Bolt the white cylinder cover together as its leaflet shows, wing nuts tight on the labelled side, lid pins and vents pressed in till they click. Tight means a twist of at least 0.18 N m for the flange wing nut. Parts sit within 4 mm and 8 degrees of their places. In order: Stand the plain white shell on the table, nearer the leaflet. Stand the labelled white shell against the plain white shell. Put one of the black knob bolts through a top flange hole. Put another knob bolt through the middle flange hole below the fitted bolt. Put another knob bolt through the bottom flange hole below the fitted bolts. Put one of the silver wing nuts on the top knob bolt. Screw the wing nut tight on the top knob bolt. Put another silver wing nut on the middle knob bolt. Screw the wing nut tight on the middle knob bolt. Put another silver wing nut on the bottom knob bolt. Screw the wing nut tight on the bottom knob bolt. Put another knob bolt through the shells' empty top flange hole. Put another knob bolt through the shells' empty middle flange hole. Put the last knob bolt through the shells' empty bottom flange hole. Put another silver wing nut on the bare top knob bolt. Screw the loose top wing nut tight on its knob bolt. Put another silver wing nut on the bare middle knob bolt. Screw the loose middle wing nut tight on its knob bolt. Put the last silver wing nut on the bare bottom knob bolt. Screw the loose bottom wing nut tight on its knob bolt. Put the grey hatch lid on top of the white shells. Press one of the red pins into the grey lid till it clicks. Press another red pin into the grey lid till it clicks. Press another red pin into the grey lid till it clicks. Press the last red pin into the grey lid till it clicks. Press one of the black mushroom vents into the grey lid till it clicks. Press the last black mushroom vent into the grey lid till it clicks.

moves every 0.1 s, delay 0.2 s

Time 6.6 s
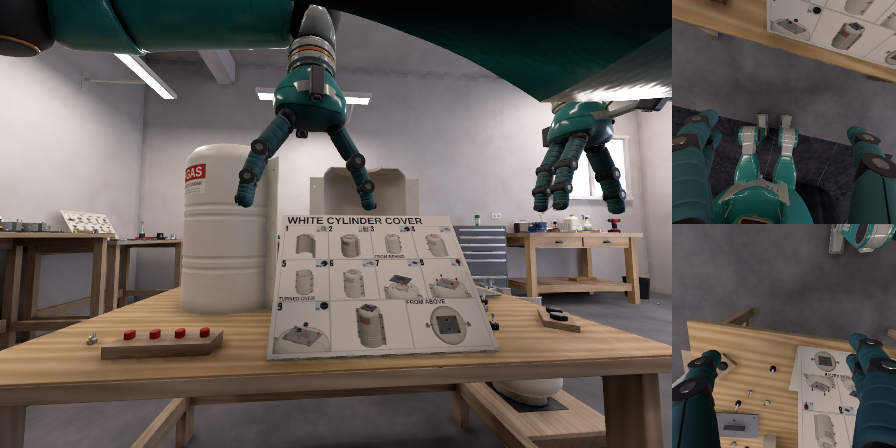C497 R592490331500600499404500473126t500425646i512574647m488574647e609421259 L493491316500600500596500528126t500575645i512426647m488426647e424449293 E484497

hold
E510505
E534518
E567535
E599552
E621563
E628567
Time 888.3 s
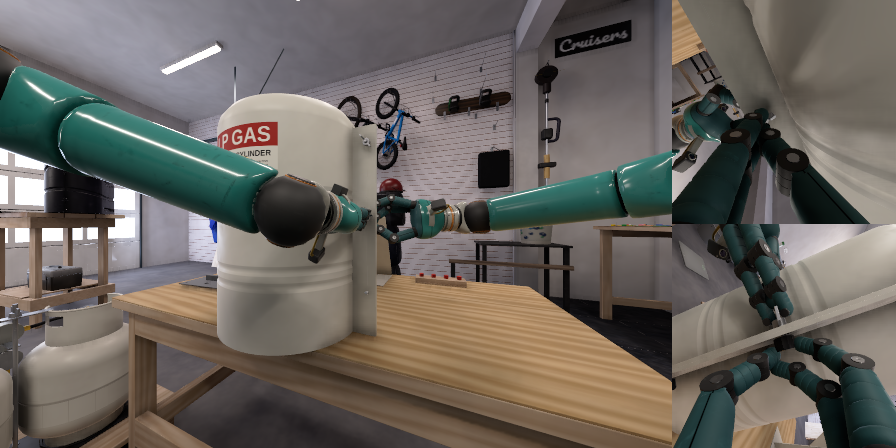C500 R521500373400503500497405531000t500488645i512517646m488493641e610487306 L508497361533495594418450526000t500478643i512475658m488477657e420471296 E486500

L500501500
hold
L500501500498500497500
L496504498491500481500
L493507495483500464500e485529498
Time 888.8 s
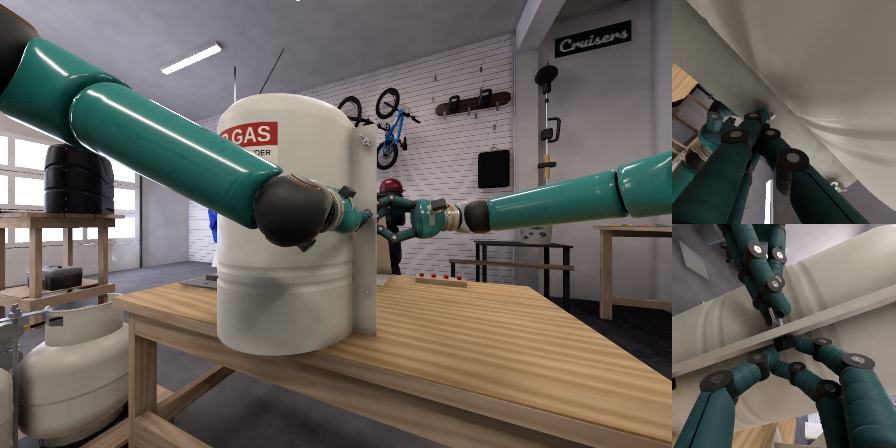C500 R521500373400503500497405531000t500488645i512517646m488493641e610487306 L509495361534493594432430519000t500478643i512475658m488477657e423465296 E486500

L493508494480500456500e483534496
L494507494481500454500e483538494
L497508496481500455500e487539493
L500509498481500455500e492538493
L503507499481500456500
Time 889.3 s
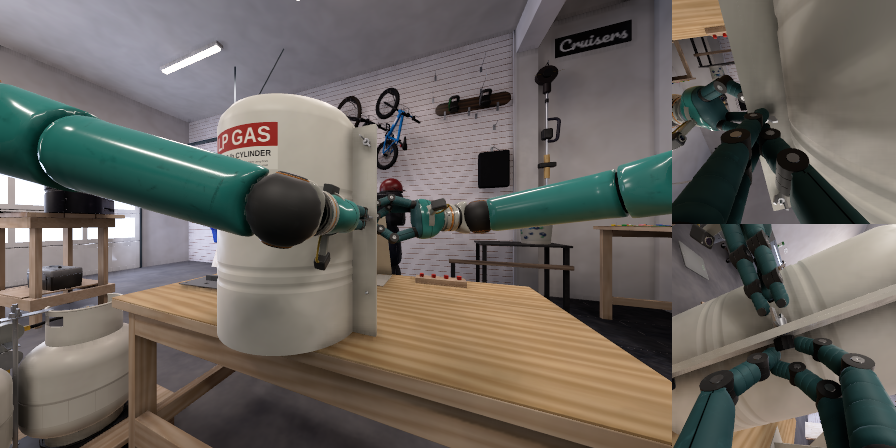C500 R521500373400503500497405532000t500488645i512517646m488493641e610487306 L506500359531499595405491531000t500478643i512476658m488476657e416480294 E486500

L504507498480501455500
L504506497480501455500e500541488
L505505497481500455500e503538488
L507504497481500455500e507538487
L507503497481500456500e509539485
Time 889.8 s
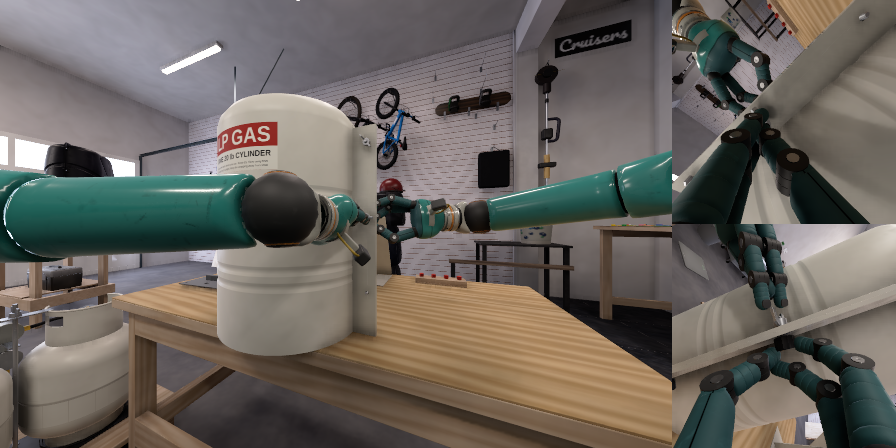C500 R521500373400503500497405532000t500488645i512517646m488493641e610487306 L507504357534508594436575517000t500478643i512476658m488476657e413502289 E486500

L508501496481500455500e513540483
L508499496481500455500e516539481
L508498496481501455500e519537479
L507497496481501455500e523536478
L506495496481500455500e528535476
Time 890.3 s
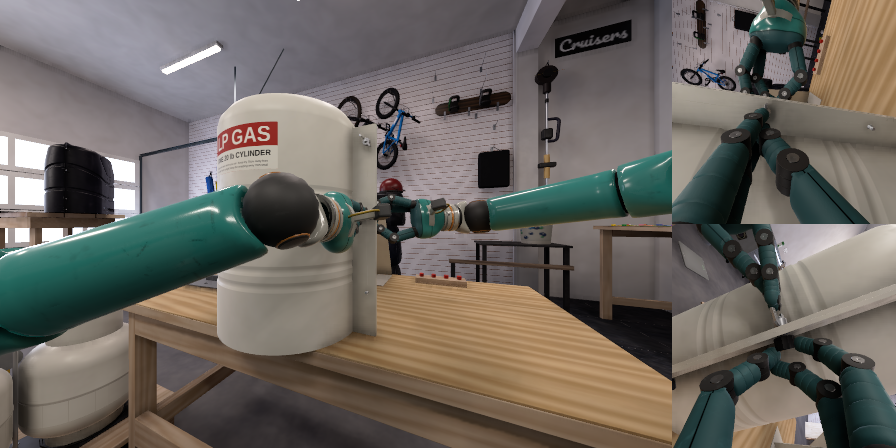C500 R521500373400503500497405532000t500488645i512517646m488493641e610487306 L512505355541510591517597482000t500478643i512476658m488476657e420523281 E486500

L505493497481500456500e531532476
L504492498481500455500e535529475
L503493499482500459500e535523476
L503496503490500475500e524511486
L504499507499500495500
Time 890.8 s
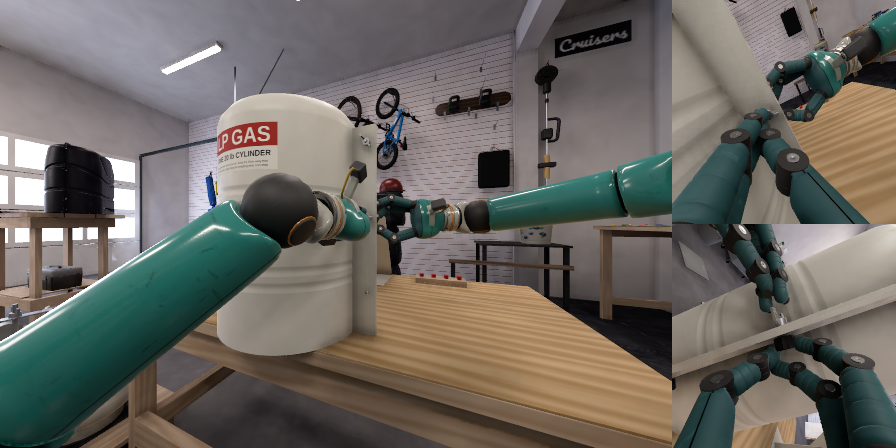C500 R521500373400503500497405532000t500488645i512517646m488493641e610487306 L516502354548504588580539455000t500478643i512476658m488476657e435541268 E486500

L503503508508500518500
L502506507516500536500
L499507505519499544500e468472527
L495507504520499546500e467468527
L493506503519500545500e470467523
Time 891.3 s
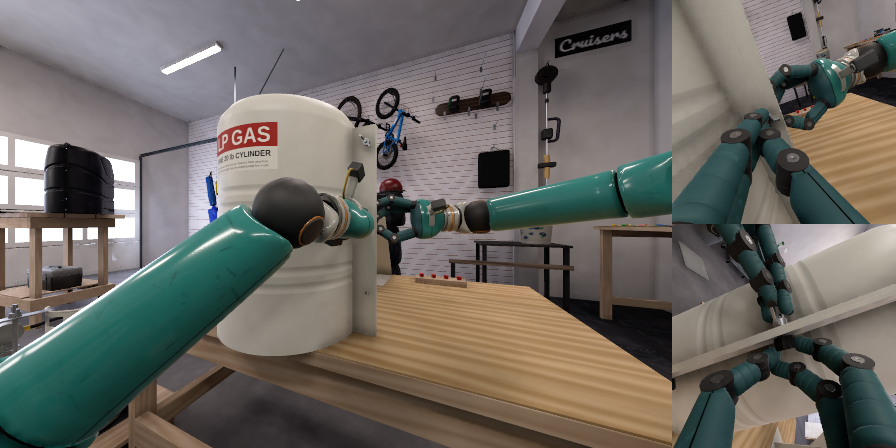C500 R521500373400503500497405532000t500488645i512517646m488493641e610487306 L517503357548504588578544456000t500478643i512476658m488476657e436539270 E486500

L493504503519500545500e474464522
L493502503519500545500e478462521
L492501504519500545500e482461519
L492500504519500545500e486461517
L493499504519500545500e490460516
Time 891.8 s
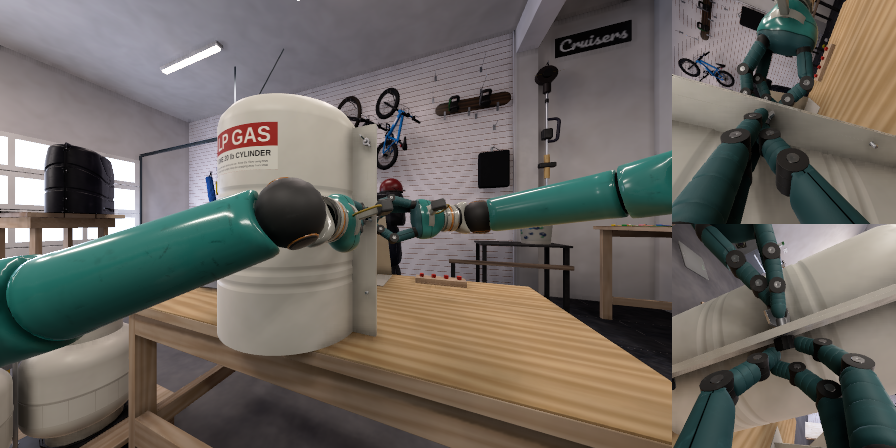C500 R521500373400503500497405532000t500488645i512517646m488493641e610487306 L513505359541509591511598485000t500478643i512475658m488477657e421520283 E486500

L494497503520499545500e493459515
L494496503519499545500e497460513
L495494503519499545500e499460511
L496494502519500545500e501461509
L498493502519500545500e504461508
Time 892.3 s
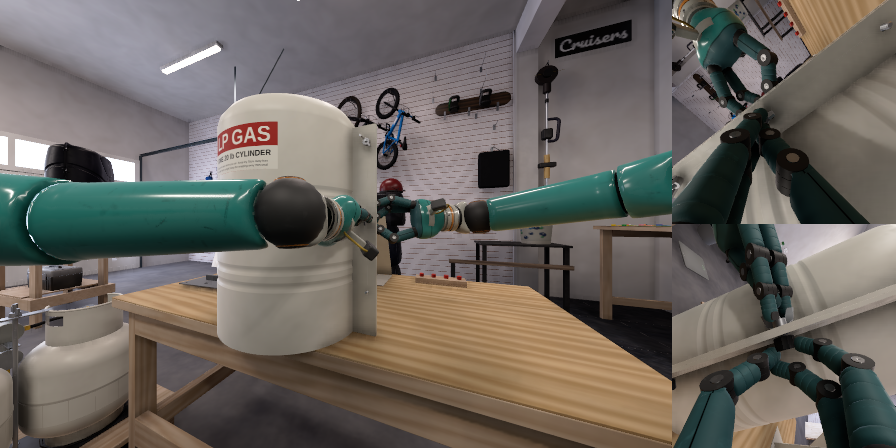C500 R521500373400503500497405532000t500488645i512517646m488493641e610487306 L509504361534506594432570520000t500478643i512474658m488477657e415499291 E486500

L499492501519499545500e507462507
L501492500519499545500e510462506
L503492499519500545500e511461504
L504493498519500545500e515463503
L504494498518499542500e517467502
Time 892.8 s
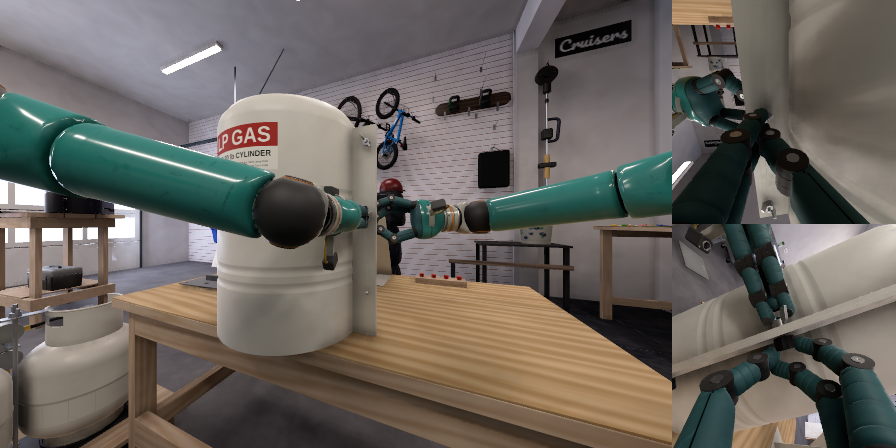C500 R521500373400503500497405532000t500488645i512517646m488493641e610487306 L507499362531498595406484531000t500478643i512475658m488477657e418477295 E486500

L503497498511499526500e512480501
Lm500509499
L500501500500500501500m500511499
Lm500512498
L499502500498500497500m500510499
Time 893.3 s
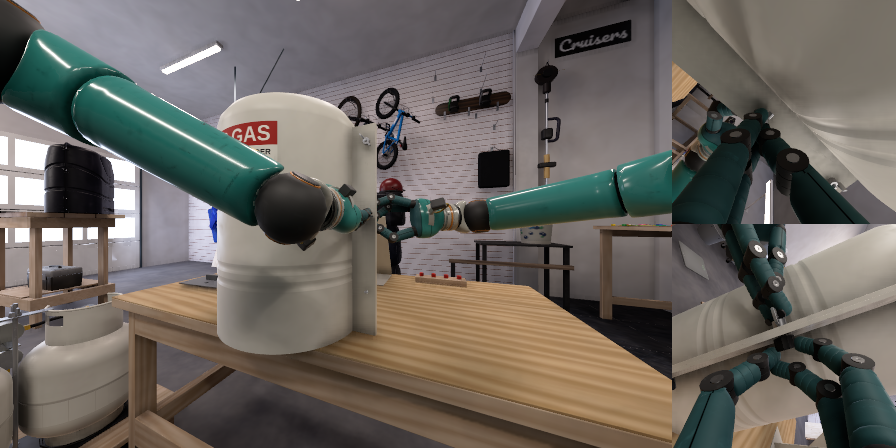C500 R520500373400503500497405532000t500488645i512517646m488493641e610487306 L509495361534493594432430519000t500478643i512475658m488477657e424463296 E486500

L497505498491500481500m500507499
L494507496483500463500e483530498
L493509494480500455500m500506499e483535497
L495508493480500453500m500508499e484538495
L498509496480500454500e487540494
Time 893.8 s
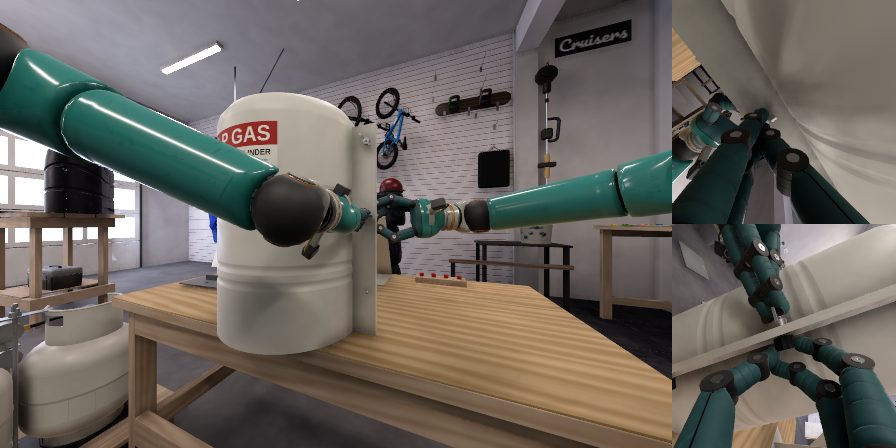C500 R521500373400503500497405532000t500488645i512517646m488493641e610487306 L507497360532496595416453527000t500478643i512475658m488476658e420470296 E486500

L500507498480500454500m500509499e491539493
L502508498480501455500e494539492
Rt500523488i500470485m500493495 L504507498481501455500e497538491
L505507498481500454500e500540489
Rt500525486i500468483m500492494 L506506497480500454500e503540488
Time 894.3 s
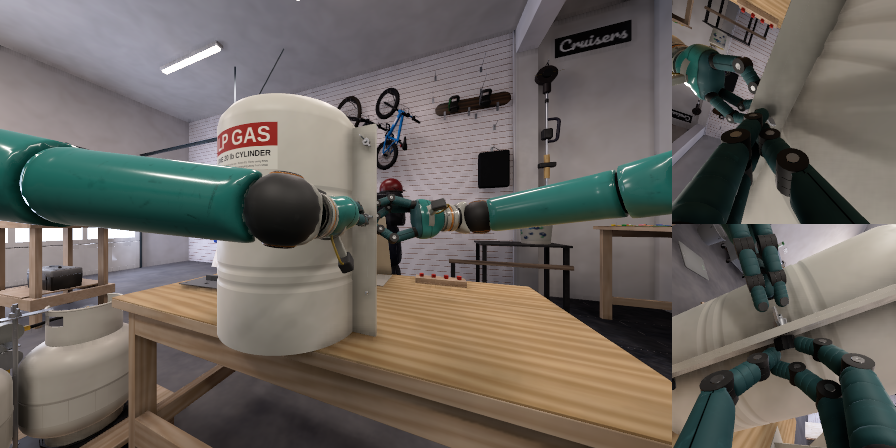C500 R521500373400503500497405532000t500488645i512517646m488493641e610487306 L506502358532505595415545526000t500477643i512475658m488476657e414491292 E486500

L507504497481501455500
L507502496481501455500
L507500496481500455500e512539483
Rt500523489i500470485m500493496 L508499496480500454500e516538482
Rt500524487i500469484m500493495 L508498496481501455500e519538481
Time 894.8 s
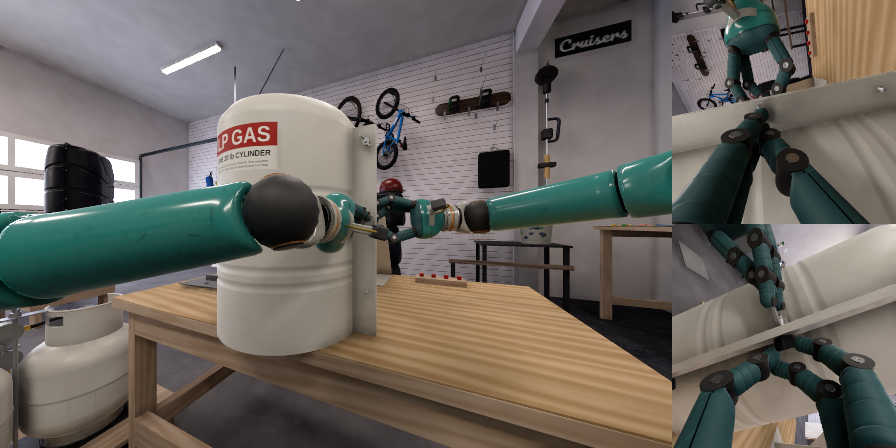C500 R521500373400503500497405532000t500488645i512517646m488493640e610487306 L510506356538509592483598497000t500477643i512475658m488476657e416514285 E486500

Rt500525486i500468483m500492494 L507497496481501455500e523538478
L506494497481500456500e527535477
L506493498481500456500e531531476
L504493498481500455500e534529474
L503493499482500458500e535525475
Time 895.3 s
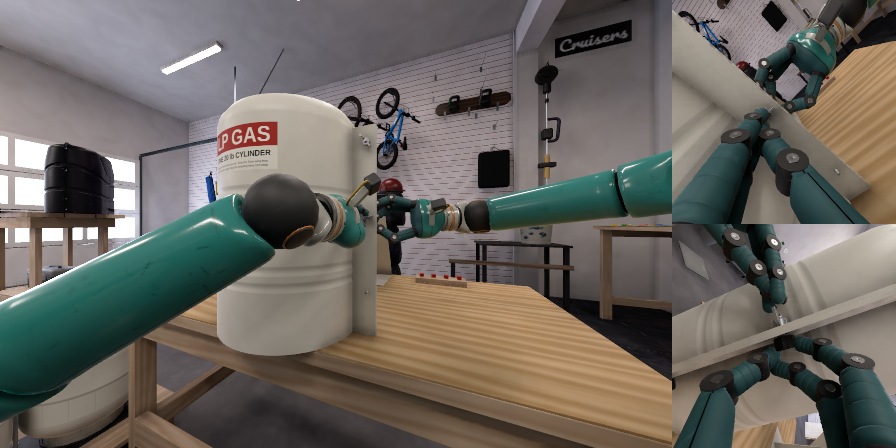C500 R521500373400503500497405532000t500488645i512517646m488493640e610487306 L515504354546507589562569463000t500477643i512475658m488476657e427534274 E486500

L503495503489500474500e524513486
L504499506498500494500e508500500
L503503508508500518500e488488514
L502507508516500537500e473478525
Rt500522489i500470485m500494496 L498507506520499545500e467471527
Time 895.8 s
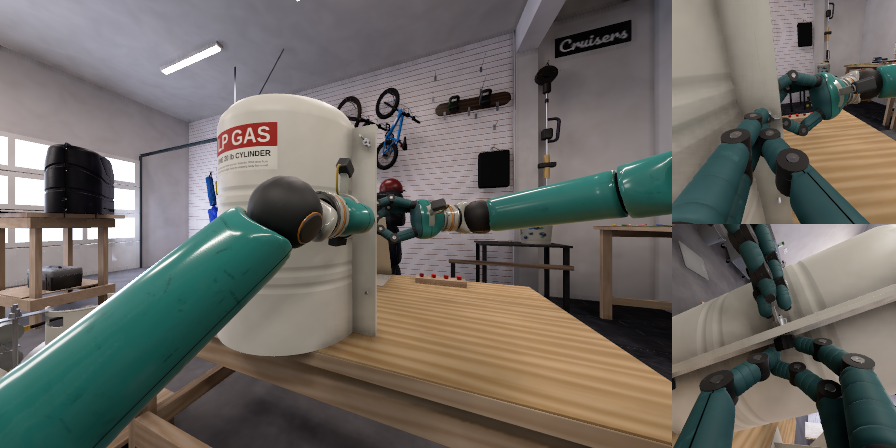C500 R521500373400503500497405532000t500488645i512517646m488493640e610487306 L517501355548502588587515452000t500477643i512475658m488476657e441543266 E486500

Rt500525487i500468484m500492495 L495507503520499545500e469468525
Rt500523489i500470485m500493496 L494506502520500545500
Rt500524487i500469484m500493495 L493504503519500546500m500508499
Rt500525486i500468483m500491494 L493502503519500545500e479461521
L493501503519500545500e482459520
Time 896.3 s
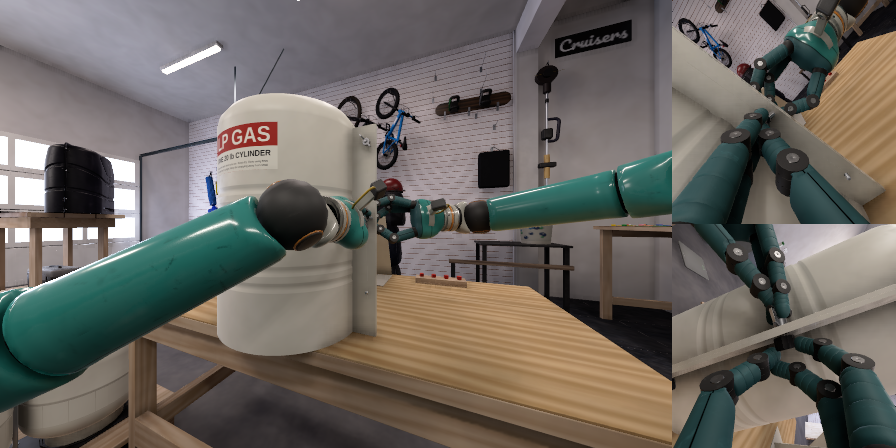C500 R521500373400503500497405532000t500488645i512517646m488493641e610487306 L515505358544507590544585471000t500477643i512475658m488477657e425528279 E486500

L493500504520500546500e487459518
L493499504519500545500e491460515
L494497503519499545500e494459514
L494496503519499546500e498459513
L495495503519499546500e500460511
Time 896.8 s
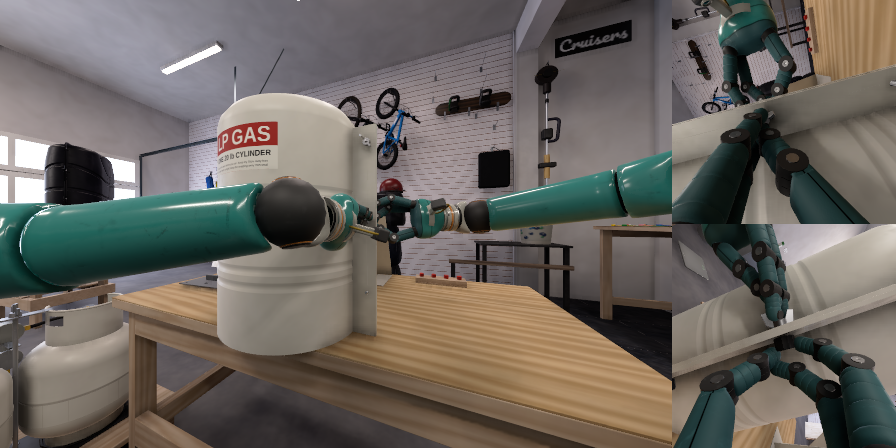C500 R521500373400503500497405532000t500488645i512517646m488492640e610487306 L510505360537508593462592507000t500477643i512474658m488476657e416506289 E486500

L496494502519499546500e502461509
L498493502519500546500e506460508
L500492501519500545500e509459507
L501492500520499545500e512461506
L502492499520499545500e514463504
